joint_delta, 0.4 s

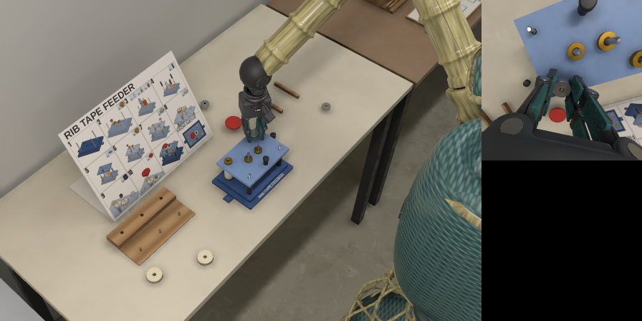R joints 139 21 32 113 -50 -48 100, 670 -105 117, 0 0 -100, 74 67 0, 24. Torso joints 571. Base. Camera 154 985 1486, 28 -56 -78, -89 -46 0

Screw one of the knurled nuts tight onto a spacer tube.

R506491491500513508547489 B500500500
